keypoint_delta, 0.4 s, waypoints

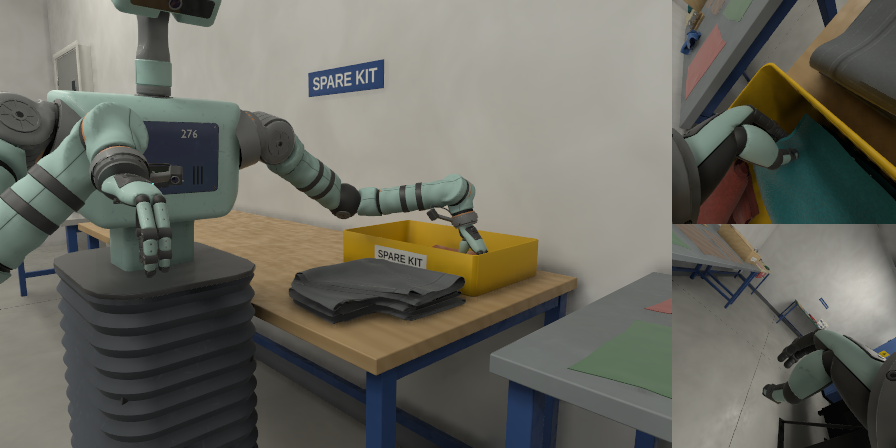R -199 128 519, 17 95 -26, 51 -31 -80, 37, tips 13 14 104, 17 64 105, 3 64 105. L 322 312 1171, -16 97 20, -64 -26 72, 2, tips 13 -31 104, 17 -46 105, 3 -46 105. Base. Camera 349, 0 16 99, 100 0 0

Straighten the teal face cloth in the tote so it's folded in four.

R500500500497501504502498497t500500500i500500500m500501500 L443421564535510472530502478t501484494i500510496m501506497 B500500500
